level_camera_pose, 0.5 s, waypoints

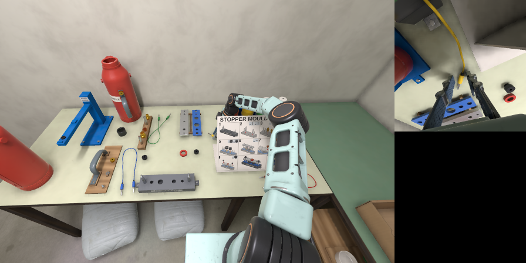R 115 756 681, -29 96 4, -17 -1 -99, 36. Base. Head 0 47. Camera 782, 0 73 68, 100 0 0
R529689420471596504483499401036 B500500500 E500500

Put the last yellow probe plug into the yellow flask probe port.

R529690420471596504483499402026
